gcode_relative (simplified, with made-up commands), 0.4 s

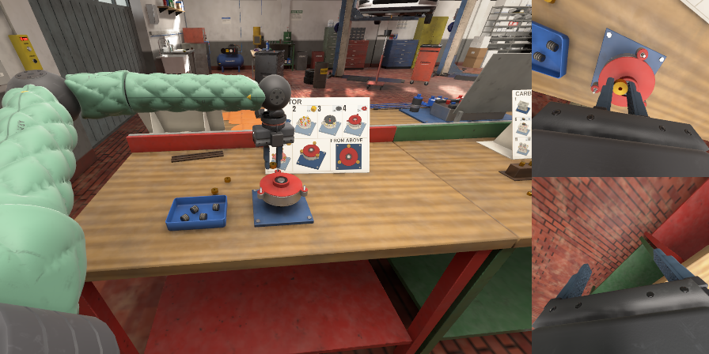R 661 -560 223, 0 0 -100, 0 100 0, 110. L 687 349 151, 0 1 -100, 71 -71 -1, 24. Head 31 32. Camera 138 44 503, 72 43 -54, 51 -86 0

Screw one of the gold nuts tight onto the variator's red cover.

T1 G91 G1 X-0.4 Y-0.5 Z0.0
T2 G91 G1 X3.3 Y-85.0 Z-12.8 A-0.2 B-0.2 C35.2 S0.0
